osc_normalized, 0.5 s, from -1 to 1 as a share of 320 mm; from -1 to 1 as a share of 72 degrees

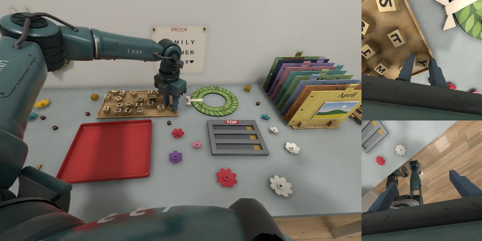R 318 -269 1134, 0 0 -100, 0 -100 0, 110. L 541 237 829, 0 1 -100, -28 -96 0, 31. Base. Head 21 46. Camera 105 29 1238, 65 25 -71, 36 -93 0

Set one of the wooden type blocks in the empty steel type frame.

[0.000, 0.000, 0.000, 0.000, 0.000, 0.000, -1.00, 0.000, -0.001, 0.007, 0.000, 0.000, 0.000, 0.70, 0.000, 0.000, 0.000, 0.000, 0.000]
